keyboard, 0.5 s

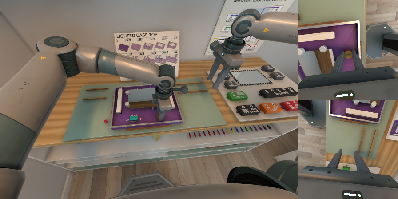R 317 402 442, 0 100 0, -10 0 99, 50. L 58 537 332, 0 100 0, 14 0 -99, 32. Base. Camera 574, 0 77 63, 100 0 0

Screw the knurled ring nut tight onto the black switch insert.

L> f1 z10
